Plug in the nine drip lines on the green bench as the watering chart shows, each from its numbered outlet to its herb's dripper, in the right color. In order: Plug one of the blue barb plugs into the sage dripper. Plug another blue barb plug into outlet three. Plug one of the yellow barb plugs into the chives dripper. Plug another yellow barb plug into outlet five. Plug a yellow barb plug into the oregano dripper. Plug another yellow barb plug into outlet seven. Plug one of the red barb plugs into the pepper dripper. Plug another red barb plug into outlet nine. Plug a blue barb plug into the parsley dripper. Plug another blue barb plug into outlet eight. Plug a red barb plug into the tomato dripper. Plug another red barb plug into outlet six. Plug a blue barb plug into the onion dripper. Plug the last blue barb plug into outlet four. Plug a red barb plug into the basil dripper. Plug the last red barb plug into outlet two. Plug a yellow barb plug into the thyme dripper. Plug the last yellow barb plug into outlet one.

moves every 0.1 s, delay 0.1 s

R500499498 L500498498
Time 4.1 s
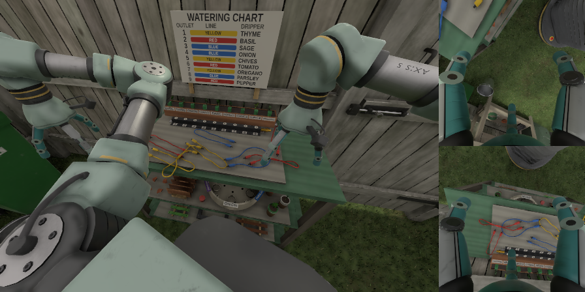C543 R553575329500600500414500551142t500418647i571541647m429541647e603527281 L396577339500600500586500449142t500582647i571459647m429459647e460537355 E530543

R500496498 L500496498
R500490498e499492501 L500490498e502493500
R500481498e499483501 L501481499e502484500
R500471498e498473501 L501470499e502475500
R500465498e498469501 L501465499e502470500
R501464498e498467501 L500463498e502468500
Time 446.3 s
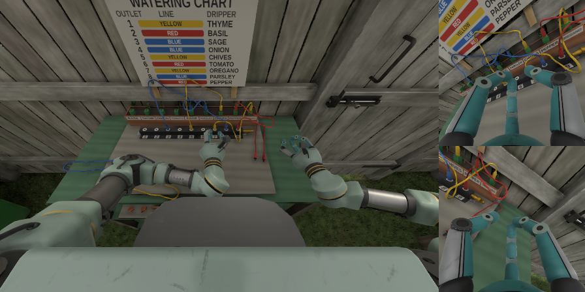C553 R581617349491523597600500509017t500466646i508504647m493503646e645577262 L498615357494513599600507505017t500533647i508496647m494497646e434607310 E500553

B501445500
B501441501
B500440501
B500442500
B500446500
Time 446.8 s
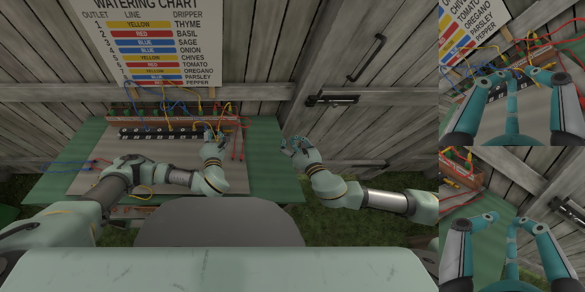C553 R580618349491523597600500509017t500466646i508504647m493503646e642577262 L497615357494513599600507505017t500533647i508496647m494497646e431607310 E500553

B501452500
B501461500
B500472500
B500484500
hold
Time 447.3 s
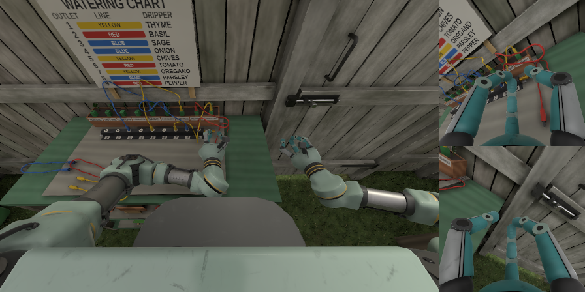C553 R579618349491523597600501509017t500466646i508504647m493503646e640577262 L495615357494513599600508505017t500533647i508496647m494497646e428607310 E500553

hold
hold
hold
hold
hold
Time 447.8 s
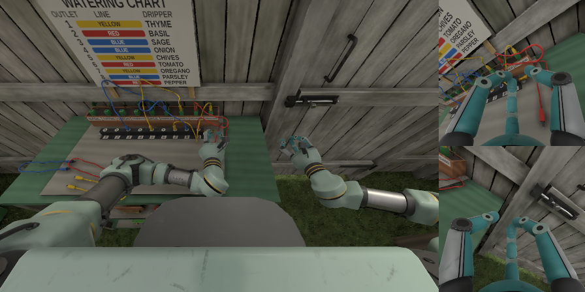C553 R580617349491523597600500509017t500466646i508504647m493503646e643577262 L497615357494513599600507505017t500533647i508496647m494497646e432607310 E500553

hold
hold
hold
R499498499 L499501501496507499500
L502503503492515498500
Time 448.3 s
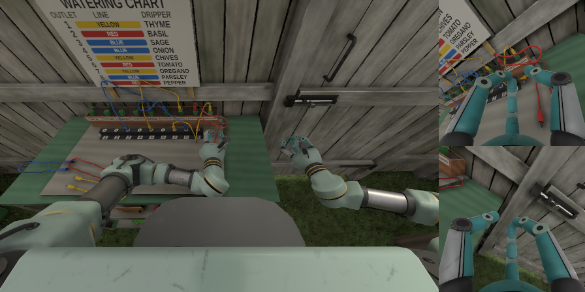C553 R580618349491523597600500509017t500466646i508504647m493503646e642577262 L496615357494513599600507505017t500533647i508496647m494497646e431607310 E500553

L503505506487523496500
L502508507483528494500
L501509508481529490500
L501509508480528486500
L501509508479524480500
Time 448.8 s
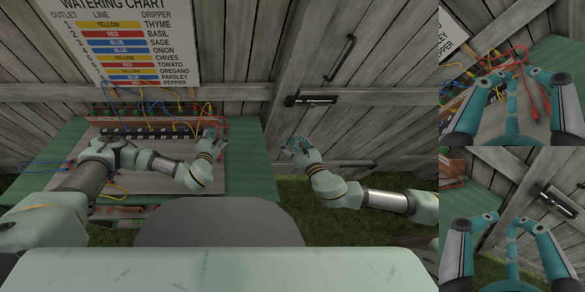C553 R580618349491523597600500509017t500466646i508504647m493503646e642577262 L499618359521527594598500478017t500533647i508496647m494497646e419589318 E500553

L501509507479520474500
L500509507478514466500
L498509507477510461500
L497509507477506457500
L495508506477503455500
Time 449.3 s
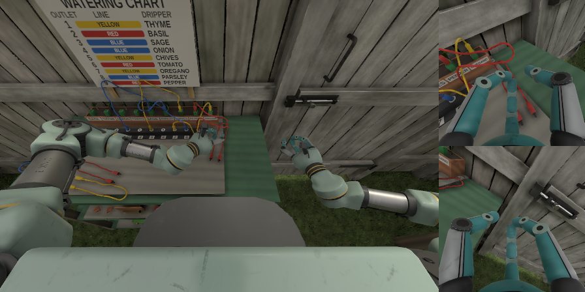C553 R580618349491523597600500509017t500466646i508504647m493503646e643577262 L500622362554537576583460461017t500533647i508496647m494497646e403575316 E500553

L494508505479502455500
L492507505480502457500
L490507504483505464500
L488506503487508472500
L486506503491514486500
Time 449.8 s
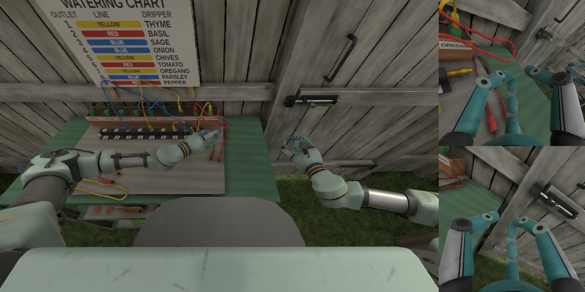C553 R580618349491523597600500509017t500466646i508504647m493503646e643577262 L500624364574520565544413476017t500533647i508496647m494497646e394592301 E500553

L485505502495519500500
L486502502499524515500
L489500501503527525500
L491497501505528532500
L492498500505527536500
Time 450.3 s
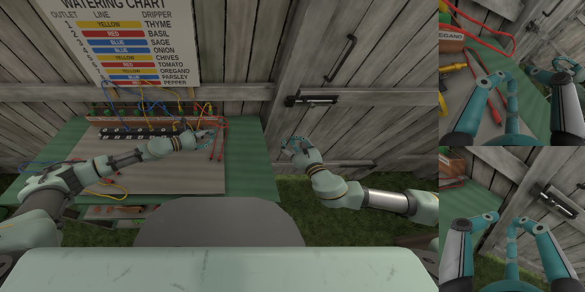C553 R580618349491523597600500509017t500466646i508504647m493503646e643577262 L496626365587523544537411474017t500533647i508496647m494497646e392595296 E500553

L492497500505526538500
L493497500505525540500
L494497499505525542500
L495497499505524544500
L496498499505523545500
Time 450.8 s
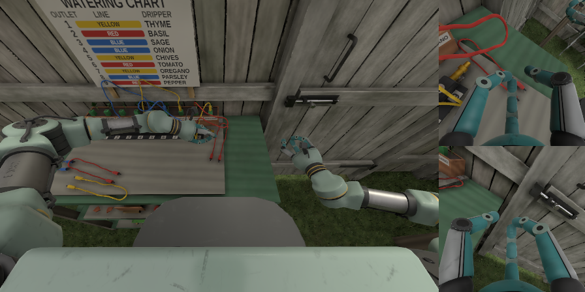C553 R580618349491523597600500509017t500466646i508504647m493503646e643577262 L494627364577562517561438450017t500533647i508496647m494497646e396566313 E500553

L498498499504522547500
L499499498503520548500
L500500497502517548500
L501502495500511548500
L502503494498503547500
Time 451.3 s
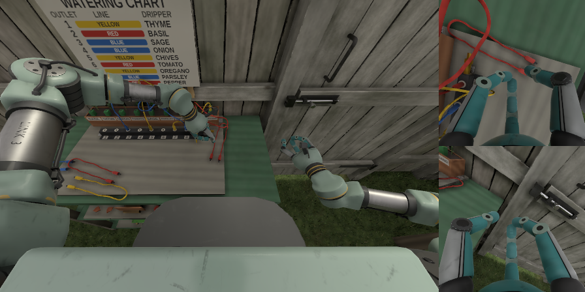C553 R580618349491523597600500509017t500466646i508504647m493503646e643577261 L492628364532595505567481429017t500533647i508496647m494497646e420541326 E500553

L504505493494489539500e587493511
L505507492490475527500e569511508
L506509491488464512500e535523505
L504509491488458500500
L503508492490459492500
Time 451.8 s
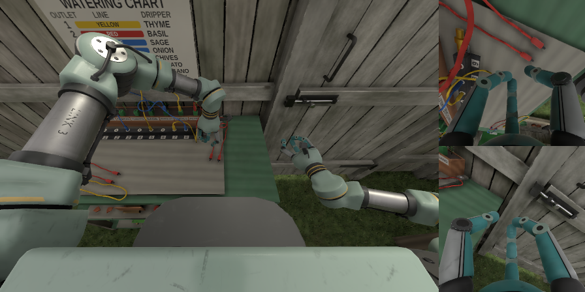C553 R580618349491523597600500509017t500466646i508504647m493503646e642577262 L491631362485599496579509439017t500533647i508496647m494497646e448536331 E500553

L502507493492463489500
L499510491495474490500
L498513489
L497513489
L497510491
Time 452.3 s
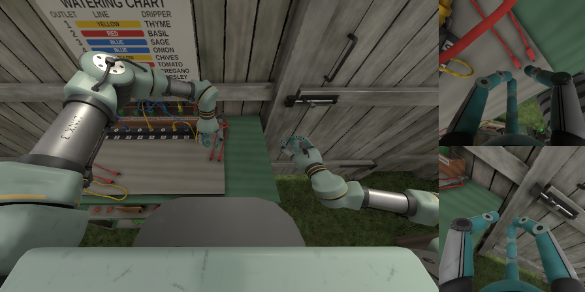C553 R580617349491523597600500509017t500466646i508504647m493503646e643577261 L493635358500598483598496478017t500533647i508496647m494497646e443543331 E500553

R499499499
L498502496
hold
hold
hold
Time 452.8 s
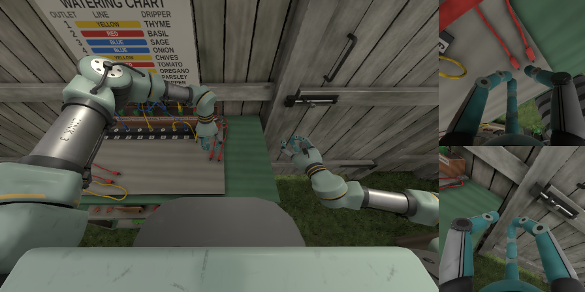C553 R580618349491523597600500509017t500466646i508504647m493503646e642577262 L492638356502598482598495480017t500533647i508496647m494497646e441545331 E500553

L497512499500501500500t500507496i496501491m503501491
L495525500500501501500t500506494i496502486m503501487
L494536500
L496538499t500499495
L498534499t500496494
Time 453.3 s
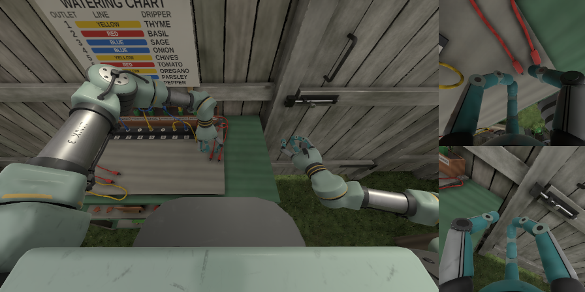C553 R580618349491523597600500509017t500466646i508504647m493503646e642577262 L491645357501598482598496479019t500539641i507498636m494498635e441549331 E500553

L499528499t500496495
L498519499t500497496
L498512498t500495496
Lt500494497
hold
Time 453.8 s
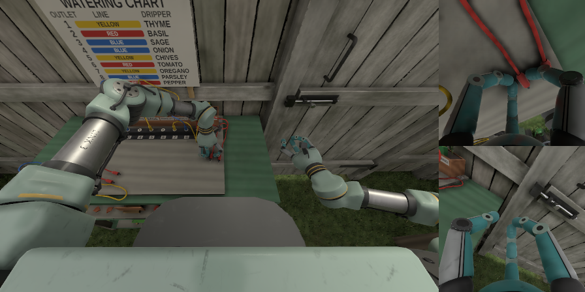C553 R580618349491523597600500509017t500466646i508504647m493503646e642577262 L491654357500598482598496479014t500532634i507498635m494498634e443557331 E500553

L499501498m502500499
hold
hold
Li498500499m502500499
Lt500502501i496501496m504501497
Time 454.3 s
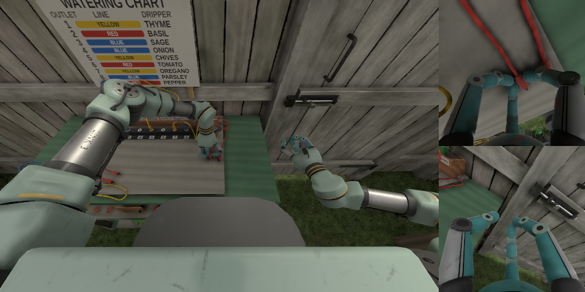C553 R580618349491523597600500509017t500466646i508504647m493503646e642577262 L491654357500598483598496479012t500529633i506498634m494498634e443557331 E500553

Lt500495498i488506489m512506489
Lt500487494i480511479m519510480
Lt500482490i476512473m523512474
hold
Li476510475
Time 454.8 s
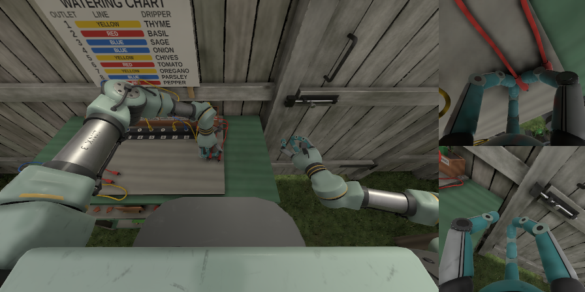C553 R580618349491523597600500509017t500466646i508504647m493503646e642577262 L491655357500598482598496479008t500525631i505501631m495501631e443557331 E500553

Lt500487493
Lm524510476
L499498497500501499500
L498494487498504498500i475510475
L497488474495507495500
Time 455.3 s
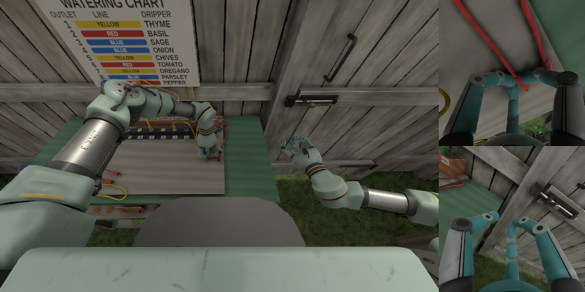C553 R580618349491523597600500509017t500466646i508504647m493503646e642577262 L491655356501598482598495479007t500525631i505501631m495501631e443557331 E500553

L495477460491511489500
L493466452489515482500t500487493m524510475
L491453452490517473500
L490444455493518467500
L489437464498518462500
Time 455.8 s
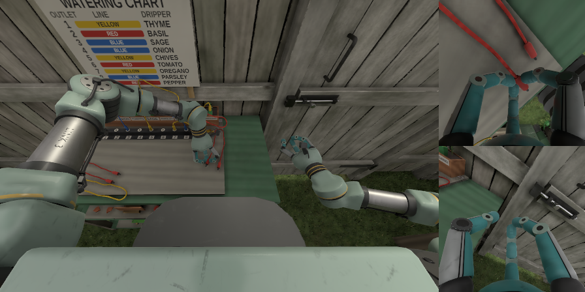C553 R580618349491523597600500509017t500466646i508504647m493503646e642577262 L489645341515594470590474465007t500525631i505501632m495501631e430553330 E500553

L489432472503518459500
L490429481510517458500
L490428487515516459500
L491427492520516461500e440502458
L491427496524515464500e449501460
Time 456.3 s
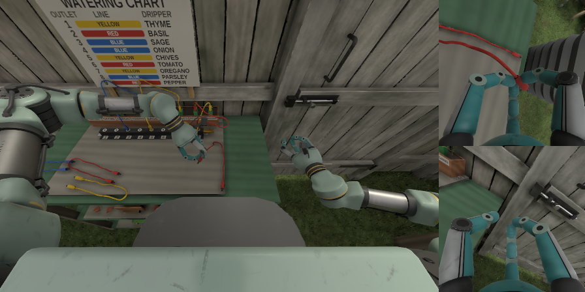C553 R580618349491523597600500509017t500466646i508504647m493503646e643577262 L487619333554578469556439443007t500525631i505501632m495501631e400552317 E500553

L491427500528515467500e458500463
L492427503531514469500e466502467
L492427505534514471500e471502470
L493427506536513473500
L493427507537511475500
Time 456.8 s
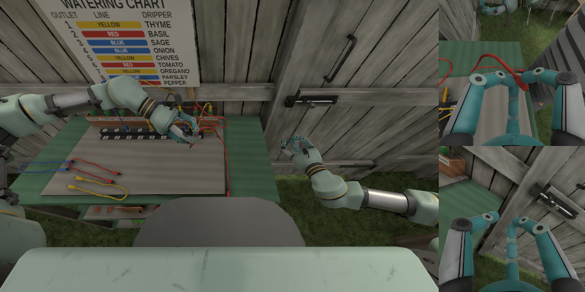C553 R580618349491522597600500509017t500466646i508504647m493503646e643577262 L485591334579559482517451414007t500525631i505501632m495501631e383552303 E500553

L494426507537510477500
L494425507537509479500
L495427506534507481500
L495437504525505486500t500490495i479508479m521509480e495493495
L497448501515503492500t500493497i481507483m519507484
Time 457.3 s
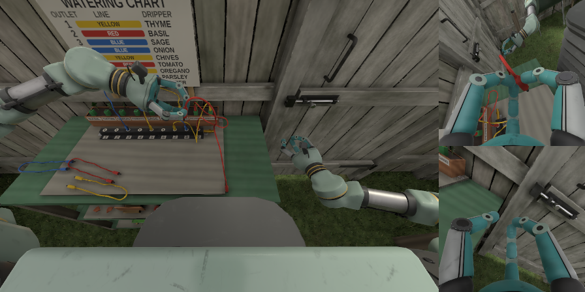C553 R580618349491523597600500509017t500466646i508504647m493503646e643577262 L483563338592539495497494400007t500525631i505501632m495501631e377552296 E500553

L498459500
L499466499
L500473499
L500476499
L500479498
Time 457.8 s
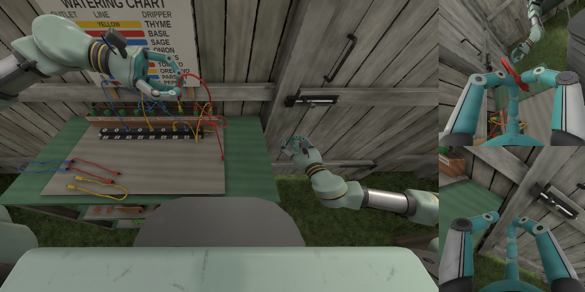C553 R580618349491523597600500509017t500466646i508504647m493503646e643577262 L483548338594535497495504400008t500525631i505501632m495501632e376548295 E500553

L500480498
L500482499
L500482499
L500482499
L500482499
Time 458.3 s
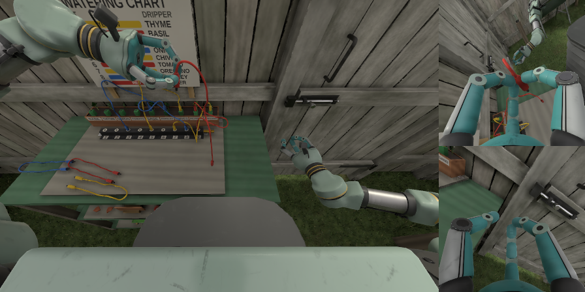C553 R580618349491523597600500509017t500466646i508504647m493503646e643577262 L483541338594535496495504400008t500525631i505501632m495501632e377544296 E500553

L500483498
L499484498
L499485498
L500487499
L500491499
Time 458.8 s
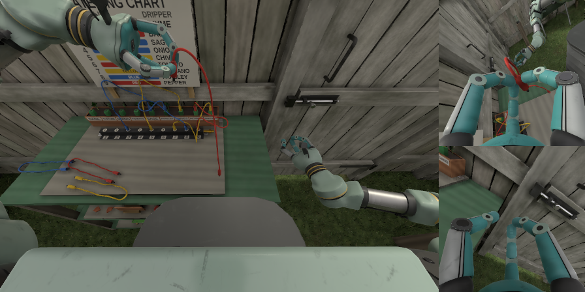C553 R580618349491523597600500509017t500466646i508504647m493503646e643577262 L483536338594535497495504400008t500525631i505501632m495501632e378542297 E500553

hold
hold
hold
hold
hold
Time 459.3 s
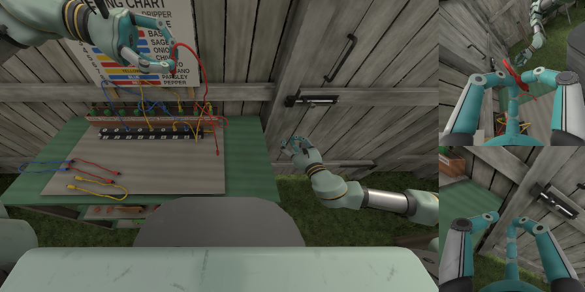C553 R580618349491523597600500509017t500466646i508504647m493503646e643577262 L483534338594535496495504400008t500525631i505501632m495501632e379541298 E500553

L500499498
hold
hold
hold
hold
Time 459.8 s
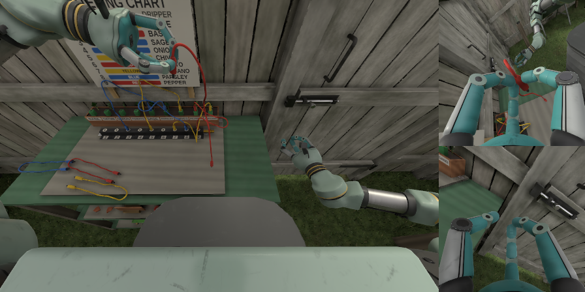C553 R580618349491523597600500509017t500466646i508504647m493503646e643577262 L483534338594535496495504400008t500525631i505501632m495501632e379541298 E500553

hold
hold
hold
hold
hold
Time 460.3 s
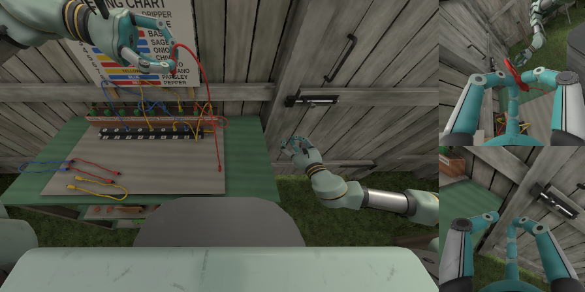C553 R580618349491523597600500509017t500466646i508504647m493503646e643577262 L483534338594535496495504400008t500525631i505501632m495501632e379541298 E500553

hold
hold
hold
hold
hold
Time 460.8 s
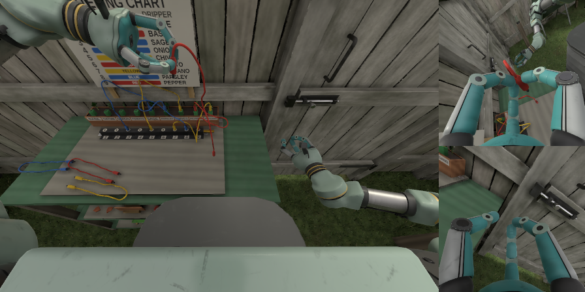C553 R580618349491523597600500509017t500466646i508504647m493503646e643577262 L483534338594535496495504400008t500525631i505501632m495501632e379541298 E500553

hold
hold
hold
hold
hold
